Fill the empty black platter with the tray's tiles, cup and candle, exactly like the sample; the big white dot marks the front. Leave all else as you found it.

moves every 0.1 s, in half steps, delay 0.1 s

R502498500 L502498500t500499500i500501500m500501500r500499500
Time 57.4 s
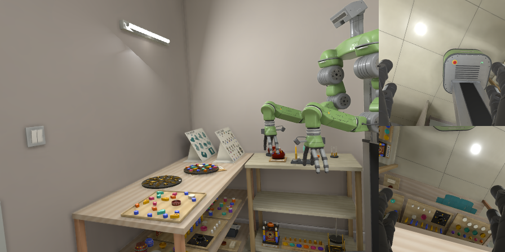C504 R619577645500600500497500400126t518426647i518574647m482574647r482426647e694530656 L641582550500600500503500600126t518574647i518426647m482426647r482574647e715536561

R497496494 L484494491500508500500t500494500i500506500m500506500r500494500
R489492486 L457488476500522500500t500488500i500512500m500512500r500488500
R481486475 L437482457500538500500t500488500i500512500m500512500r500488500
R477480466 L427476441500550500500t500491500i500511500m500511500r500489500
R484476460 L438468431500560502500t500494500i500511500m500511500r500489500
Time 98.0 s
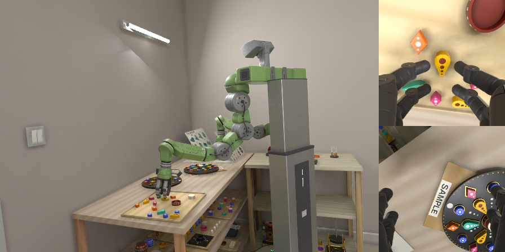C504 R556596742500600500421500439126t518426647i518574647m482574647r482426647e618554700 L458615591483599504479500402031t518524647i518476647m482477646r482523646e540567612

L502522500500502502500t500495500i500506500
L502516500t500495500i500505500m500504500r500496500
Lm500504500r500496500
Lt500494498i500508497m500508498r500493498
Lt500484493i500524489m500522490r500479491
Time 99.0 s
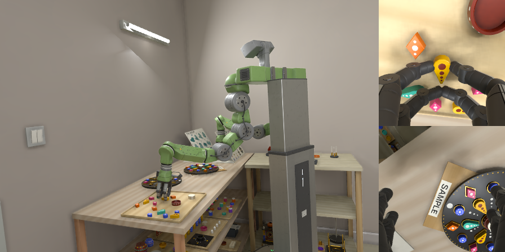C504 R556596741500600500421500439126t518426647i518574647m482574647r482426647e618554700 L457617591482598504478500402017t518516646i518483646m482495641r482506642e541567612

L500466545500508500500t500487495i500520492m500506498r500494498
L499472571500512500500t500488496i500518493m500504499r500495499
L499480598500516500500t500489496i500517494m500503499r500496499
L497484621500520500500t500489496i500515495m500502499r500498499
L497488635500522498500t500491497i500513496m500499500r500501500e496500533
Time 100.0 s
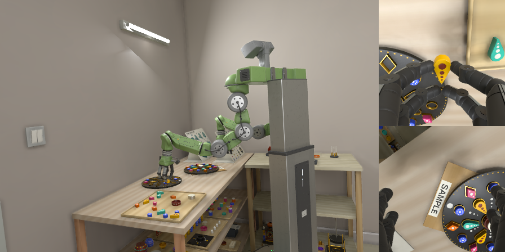C504 R556596741500600500421500439126t518426647i518574647m482574647r482426647e618554700 L455609648485599508448499414019t518517647i518483647m482491644r482510644e537565629

L499510610502518500500t500494498i500508498m500498501
L499512582502514502500t500493497i500511496m500502499r500498499
L500514555502510502500t500491497i500514495m500506498r500495498
L501508526
Lt500491497r500496499
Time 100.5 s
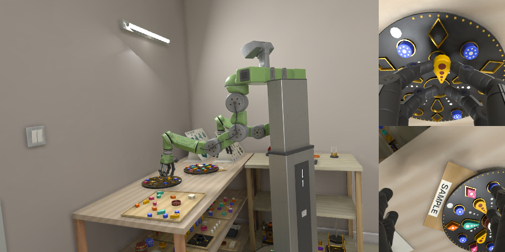C504 R556596742500600500421500439126t518426647i518574647m482574647r482426647e618554700 L454613672486599510437499422018t518517647i518483647m482492643r482509643e533564636

L502498500m500501500r500499500
Lt500492497i500512496m500499500r500501500
L502500500t500494498i500510497m500497501r500503501e502488500
L504508499i500509497m500496501r500503501e502492500
L504514497500498500500e502502500
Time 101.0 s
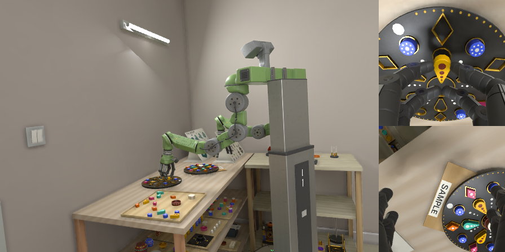C504 R556596741500600500421500439126t518426647i518574647m482574647r482426647e618553700 L454613673486598511437500422019t518517647i518483647m482492643r482509643e533562636

L504518499m500499501
L502512500t500493498i500511497m500501500r500499500
L502508500t500492497i500512496m500503499
L502504500i500511496m500502499
L504502499t500493498
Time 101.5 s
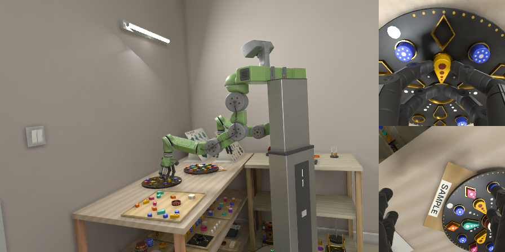C504 R556596741500600500421500439126t518426647i518574647m482574647r482426647e618553700 L454617673486598511438500422019t518517647i518483647m482491643r482510644e534564636

Lt500494498i500509497m500499501r500501500
Lm500498501
Lt500494498i500508497m500497501r500502501
Li500507498r500502501
Lt500495498m500498501r500502501
Lt500497499i500504499m500500501r500501500
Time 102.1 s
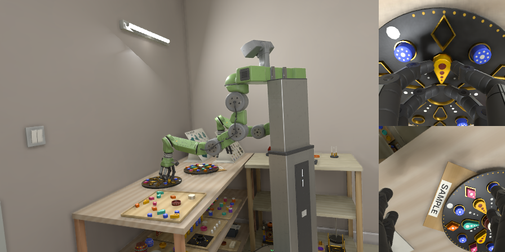C504 R556596741500600500421500439126t518426647i518574647m482574647r482426647e618553700 L455617672486598511438500422019t518518647i518482647m482488645r482512645e534564636

Lt500501500i500501500m500501500r500499499
L502498500i500499500m500501499r500500499
Lt500502500i500498500m500499499r500501500
Lt500502500i500498500m500497500r500503500
Lt500503499i500497499m500496500r500503500
L502490500t500503500i500497500m500494501r500505501
L502478500m500493502r500506502
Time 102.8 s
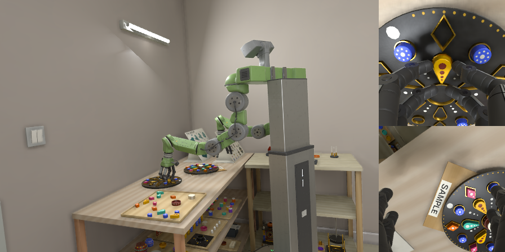C504 R556596741500600500421500439126t518426647i518574647m482574647r482426647e618553700 L455617672486599511438500422026t518521647i518480647m482486644r482514644e534564636

L504470489t500501500i500499500m500494502r500507502
L507466472500502500500t500499500m500495502
L512470447500506500500t500499500
L515476422500508500500r500502501
L518484401500508500500m500499500
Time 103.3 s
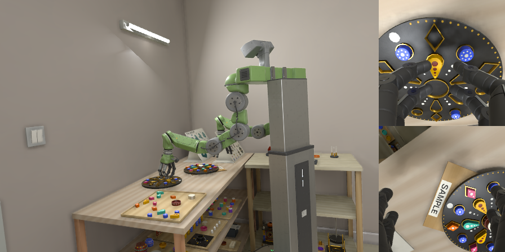C504 R556596742500600500421500439126t518426647i518574647m482574647r482426647e618553700 L456610664486598511436500423028t518522647i518478647m482479647r482521646e537563631

L520486384500510500500
L523490375500512500500
L522492373500512500500
L522498373498512498500
L522504372498512498500
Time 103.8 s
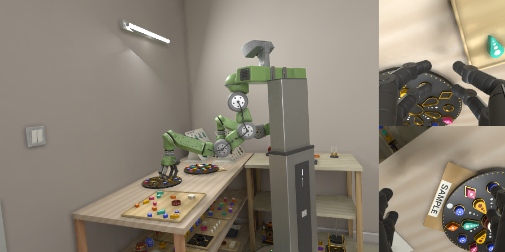C504 R556596741500600500421500439126t518426647i518574647m482574647r482426647e618553700 L462607631487598513428500431028t518522647i518478647m482478647r482522647e545565620

L524514379498512500500
L522522392498510500500
L516528413498508500500
L512532437
L509526462498502500500
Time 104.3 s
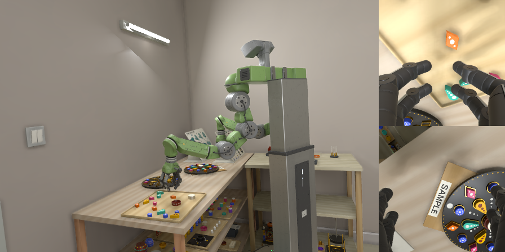C504 R556596741500600500421500439126t518426647i518574647m482574647r482426647e618553700 L467613603489598514422500438028t518522647i518478647m482478647r482522647e546567614

L503512485
hold
hold
L502498500500500500500
L502498500
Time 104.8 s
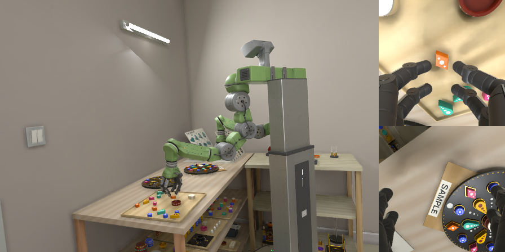C504 R556596742500600500421500439126t518426647i518574647m482574647r482426647e618553700 L467616599489598514421500438028t518522647i518478647m482478647r482522647e546568614

hold
L504504499500502500500t500494500i500505500m500505500r500495500
L504518499500504500500
L504520499500504500500t500494500i500505500m500505500r500495500
L502508500t500499500i500501500m500501500r500498500
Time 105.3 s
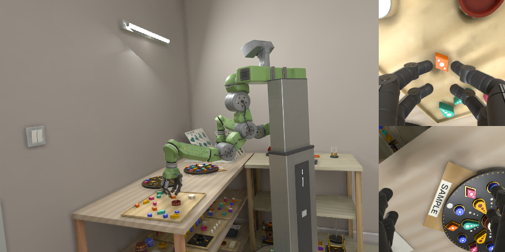C504 R556596741500600500421500439126t518426647i518574647m482574647r482426647e618553700 L467619599490598514420500440019t518517647i518482647m482482647r482518647e546569614

Lt500493498i500510497m500510497r500490497
Lt500487495i500518493m500518493r500482493
Lt500484493i500522490m500522490r500478490
Lt500487494i500518492m500512494r500488494
L502492500t500490496i500515495m500505498r500495498
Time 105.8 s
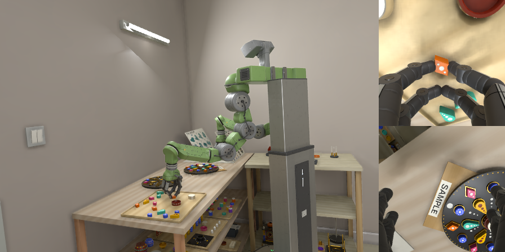C504 R556596741500600500421500439126t518426647i518574647m482574647r482426647e618553700 L467619599490598514420500440013t518513646i518485646m482494643r482506643e546569614

L502478500t500492497i500511496m500501500r500498500
L502468512500498500500t500494498i500509497m500500501r500500501
L502464530500494500500t500495498i500507498m500498501r500502501
L502470555500488500500t500496499i500506498m500497501r500503501
L501478581500482500500t500497499i500505499m500496501r500504501
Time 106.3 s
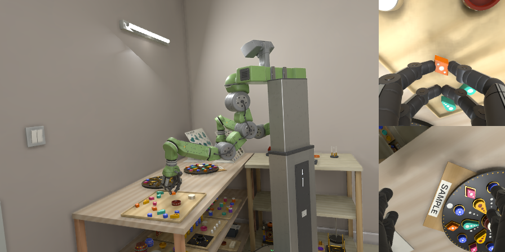C504 R556596741500600500421500439126t518426647i518574647m482574647r482426647e618553700 L467613604489598514422500438014t518514647i518484646m482492644r482508644e547567616

L502484606500478500500i500504499r500504501
L501486622500474500500t500497499i500503499m500497501
L499488631502472500500m500497501r500503501
L499492635502470502500t500498499i500503499
L501496632502470500500t500497499m500499501r500501501
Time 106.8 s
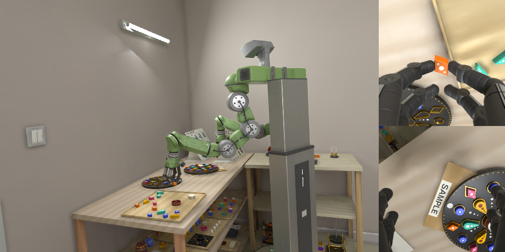C504 R556596742500600500421500439126t518426647i518574647m482574647r482426647e618553700 L466609635486599510439499421015t518514647i518484647m482488645r482512645e550565623

L501496632502472500500i500505499m500501500r500499500
L499498633502472500500t500496498i500506498m500503499r500497499
L501502632502470500500m500502499r500498499
L502506626502472502500t500497499i500505499
L501508612502476502500i500505498
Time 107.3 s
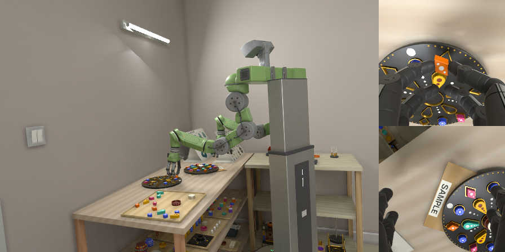C504 R556596741500600500421500439126t518426647i518574647m482574647r482426647e618553700 L466609672484599506463499407015t518514646i518484647m482489645r482511645e543561635

L501510589502480502500t500495499i500507498m500502500r500498500
L500512565502486502500
L501510536502492500500i500506498m500501500r500499500
L503502514t500496498i500505498m500499500r500501500
L502500502t500497499i500504499m500497501r500503501
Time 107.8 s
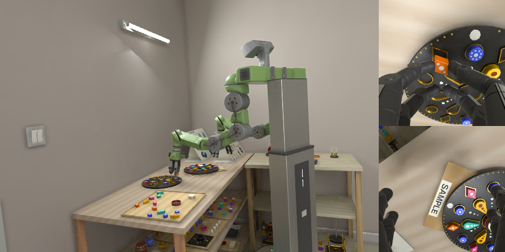C504 R556596742500600500421500439126t518426647i518574647m482574647r482426647e618553700 L466613691483599503477499403014t518514647i518484647m482491645r482509645e538559643

Lt500498499
Li500503499m500497501r500503501
hold
hold
L502506498t500498499i500503499m500499500r500501500
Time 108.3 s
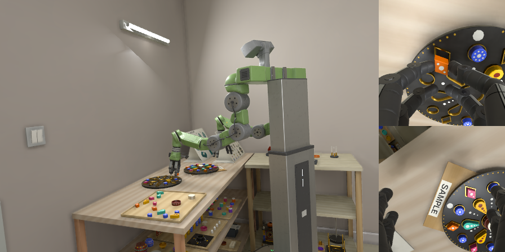C504 R556596742500600500421500439126t518426647i518574647m482574647r482426647e618553700 L466613691483598504477500403015t518515647i518483647m482487646r482513646e538559643

L504516497
L504516497
L502514498t500497499i500505498m500502499r500498499
L502510498t500495499i500508498m500504499r500496499
L502506500t500494498i500509497m500505498r500495498
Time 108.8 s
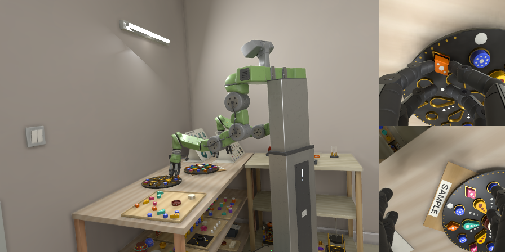C504 R556596741500600500421500439126t518426647i518574647m482574647r482426647e618553700 L466617691483599504477500403015t518514647i518484647m482488645r482512645e539561643

L502502500
Lt500496499i500507498m500501500r500499500
Li500505498m500498501r500502501
Lt500497499m500497501r500503501
Lt500498499i500503499
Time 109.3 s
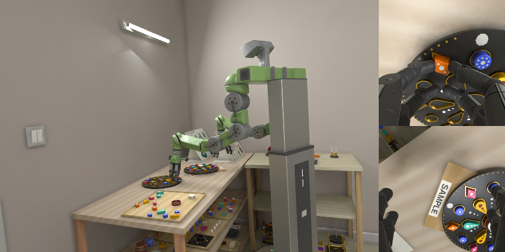C504 R556596741500600500421500439126t518426647i518574647m482574647r482426647e618553700 L466617691483598504477500403015t518514647i518484647m482490645r482510645e539561643

Lt500499500i500501500m500501500r500499500
Lt500501500i500499500
L502496500t500501500i500499500m500500499r500500499
Lt500502500i500498500m500498500r500502500
Lt500503500i500498500m500497500r500503500
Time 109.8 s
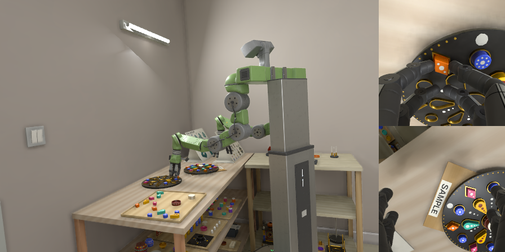C504 R556596741500600500421500439126t518426647i518574647m482574647r482426647e618553700 L466617691483598504477500403018t518516647i518482647m482490644r482510645e539561643

L502496500t500506500i500495500m500493501r500507501
L502486500t500507499i500494499m500490501r500510501
L501474496m500490501r500510501
L496468480i500498500m500493501r500507501
L490468459
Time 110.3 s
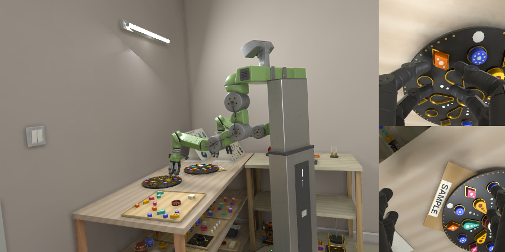C504 R556596742500600500421500439126t518426647i518574647m482574647r482426647e618553700 L465613689483598504476500403031t518524647i518477646m482479646r482521646e539559642

L483472434500498502500
L475480413
L469486394500498502500r500501500
L466488378m500499500
L466490374498498502500
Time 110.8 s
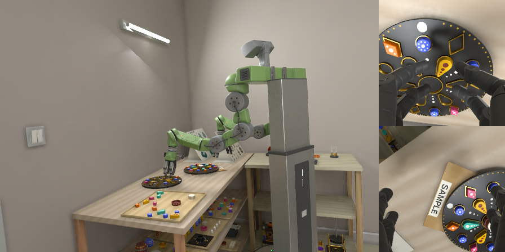C504 R556596741500600500421500439126t518426647i518574647m482574647r482426647e618553700 L458608664482598505478501403031t518524646i518477647m482477646r482523646e540560632

L464494377499498504500
L464502375501498504500
L466506376
L470514388498498502500
L474524405499498504500
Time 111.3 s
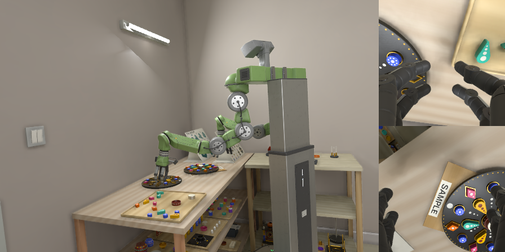C504 R556596741500600500421500439126t518426647i518574647m482574647r482426647e618553700 L448609630480598506479501402031t518524646i518477647m482477646r482523646e537561622

L480530428t500499500
L487530452
L495520474
hold
hold
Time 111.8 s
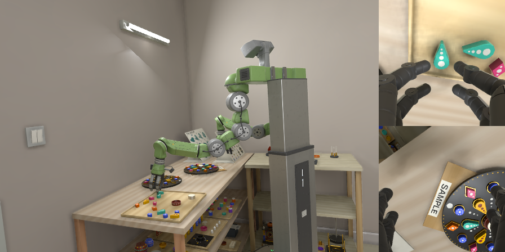C504 R556596741500600500421500439126t518426647i518574647m482574647r482426647e618553700 L444615618478597505480501402031t518523646i518477647m482477646r482523646e535563619

hold
hold
hold
L500512500t500496500i500505500m500504500r500496500
L498522502
L500516502t500495500i500505500m500504500r500496500
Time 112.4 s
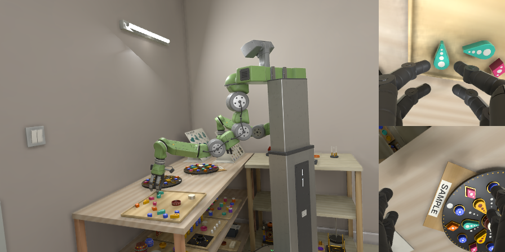C504 R556596741500600500421500439126t518426647i518574647m482574647r482426647e618553700 L444617619478597505480501402027t518521646i518479647m482478646r482522646e534563619

Lt500496500i500504500m500504500r500496500
Lt500499500i500502499m500501500r500499500
Lt500489496i500518493m500516494r500484494
Lt500479490i500532484m500529485r500471485
L502496500t500475487i500535480m500532482r500468482
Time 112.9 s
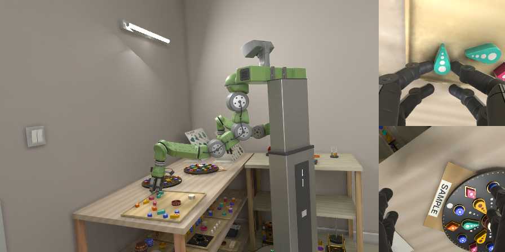C504 R556596741500600500421500439126t518426647i518574647m482574647r482426647e618553700 L444619619478597505480500402017t518517646i518484646m482493642r482507642e535564619

L502484500t500478489i500530484m500518490r500482490
L501472504t500479491i500529486m500515493r500485493
L498466519498504500500t500481492i500527488m500513495r500487495
L493464540498508500500t500482493i500525489m500511495r500488495
L489470567500512500500t500483494i500524490m500510496r500490496
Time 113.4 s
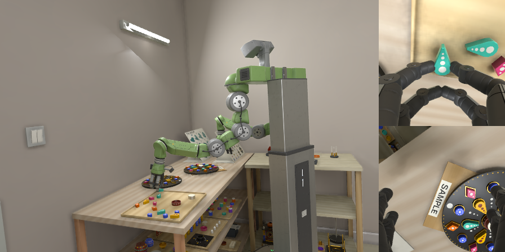C504 R556596741500600500421500439126t518426647i518574647m482574647r482426647e618553700 L443613622478597505478500403017t518517646i518484646m482495642r482505642e533561621

L484480589502516500500t500486494i500521491m500508496r500492496
L480486610500520500500t500488495i500518493m500505498r500495498
L477486623500522500500t500490497i500514495m500501500r500499500
L478490627502524500500t500492497i500512496m500499501r500501501
L478492628502524502500t500493498i500510497m500498501r500502501
